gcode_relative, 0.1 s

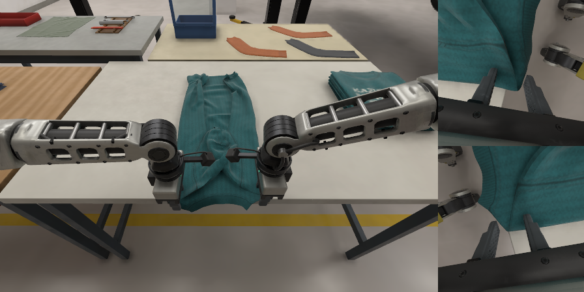R 370 -111 817, 1 0 -100, 100 0 1, 40. L 360 106 816, 0 0 -100, -100 0 0, 43. Base. Head 0 48. Camera 118 0 1277, 67 0 -74, 0 -100 0

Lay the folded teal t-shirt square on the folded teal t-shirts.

T1 G91 G1 X1.8 Y0.0 Z-0.1 A0.0 B0.0 C0.0 S29.6
T2 G91 G1 X2.4 Y0.7 Z0.0 A0.0 B0.0 C0.0 S32.5
